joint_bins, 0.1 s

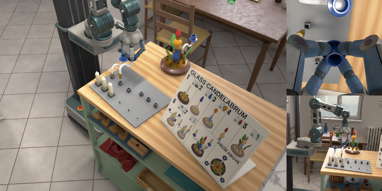R joints 27 -19 -11 123 -1 68 -52, 471 -110 167, 0 1 -100, 71 71 1, 21, tips 0 -20 154, 21 0 155, 0 20 155, -19 0 155. Torso joints 587. Base. Camera 1267 -898 1042, -47 51 -72, 74 67 0

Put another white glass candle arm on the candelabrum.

121 133 136 117 129 132 148 11 128 128 128 128 128 128 128 128 128 128 128 128 128 128 128 128
